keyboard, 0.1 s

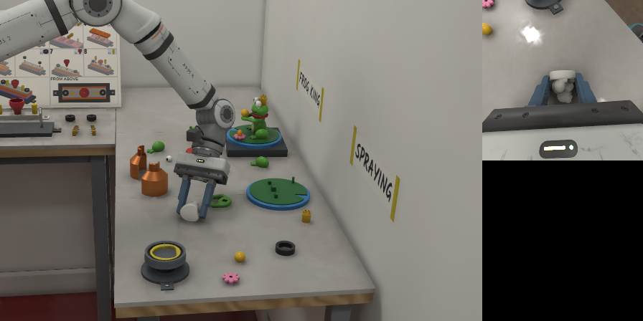R -75 713 1325, -19 77 -62, -95 1 30, 41. Camera 732, 2 41 91, 100 -4 0

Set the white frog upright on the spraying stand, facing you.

> r6 x9
